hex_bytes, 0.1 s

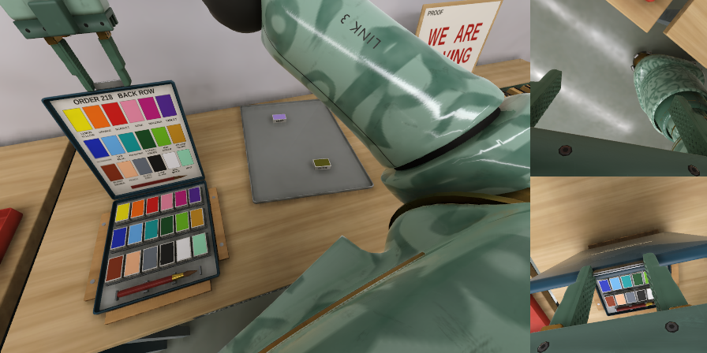R -281 181 353, 2 100 -5, 96 -1 28, 50. L -450 238 -160, 0 100 0, 78 0 63, 110. Base. Head -39 53. Camera 430, 0 80 61, 100 0 0

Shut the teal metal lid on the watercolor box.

76F7F87E080080080095D800800800800800800000800800800800800
